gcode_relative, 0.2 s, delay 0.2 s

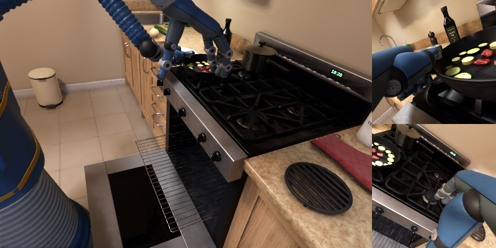R 710 -233 1152, 0 0 -100, 100 0 0, 154, tips 26 -17 196, 37 167 199, 7 168 200, -22 168 194. L 890 274 916, 39 19 -90, -57 -72 -40, 0, tips 102 -155 126, 40 -83 122, 9 -80 120, -22 -82 126. Camera 409 -827 1425, 37 72 -59, 91 -40 7

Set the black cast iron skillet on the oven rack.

T2 M100 (thumb) 4.2 2.3 0.1
T2 M100 (index) -0.1 0.5 -0.9
T2 M100 (middle) 0.0 0.0 -1.5
T2 M100 (ring) 0.0 0.5 -1.1
